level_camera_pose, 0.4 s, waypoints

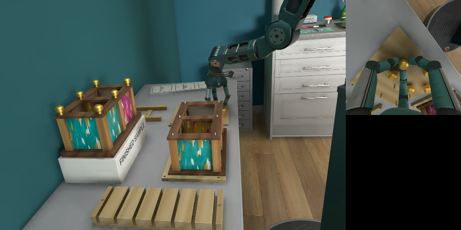R 144 495 1188, 0 100 0, 8 0 -100, 26, tips 0 -20 153, 19 11 153, -19 11 153. Base. Camera 525, -4 40 91, 99 11 0
R536624547500600500508500400026t500500500i500500500m500500500 B500500500

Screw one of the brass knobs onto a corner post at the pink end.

R536624547500600500507500400006t500509497i491494496m511494496
